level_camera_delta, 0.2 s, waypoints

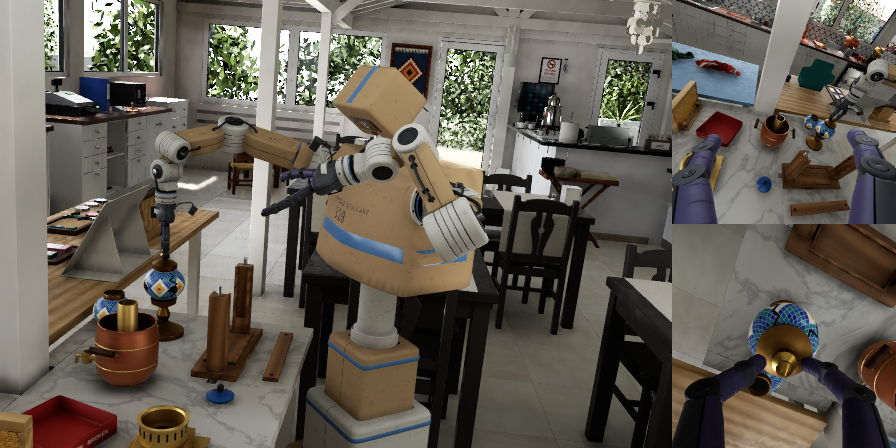R -440 548 1840, 0 100 0, 30 0 -95, 35, tips 0 -26 146, 0 25 146. L -100 261 1376, -86 40 30, 16 -35 92, 126, tips 0 75 146, 0 -74 147. Base. Camera 792, 2 22 97, 100 -8 0

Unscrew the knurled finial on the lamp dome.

R500501501500556500501t500500499i500500500 L500500500 B500500500
